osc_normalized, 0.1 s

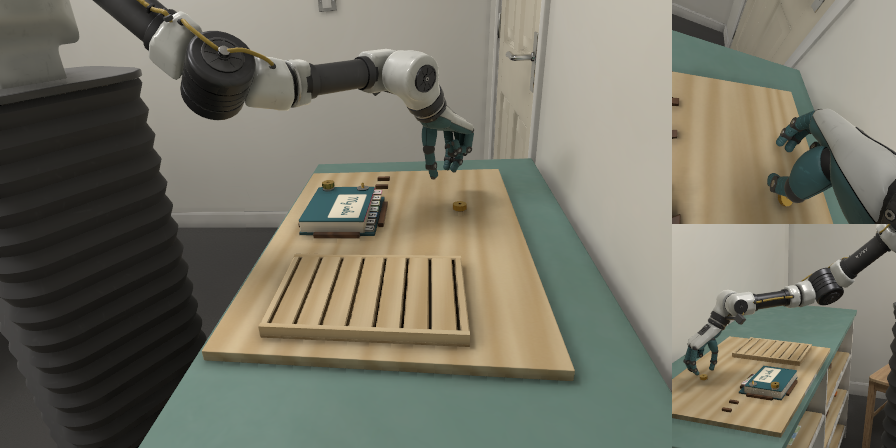R 472 -575 83, 0 0 -100, 99 -14 0, 37, tips 15 21 124, 24 73 125, 6 73 125, -10 40 66, -21 39 59. Base. Camera -333 -1018 404, 67 61 -43, 64 -76 -9

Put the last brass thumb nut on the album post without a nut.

[-0.044, -0.083, -0.001, 0.000, 0.000, -0.075, 0.21, 0.000, 0.000, 0.000, 0.000, 0.000, 0.000, 0.000, 0.000, 0.000, 0.000, 0.000, 0.000, 0.000, 0.000, 0.000, 0.000, 0.000, 0.000]
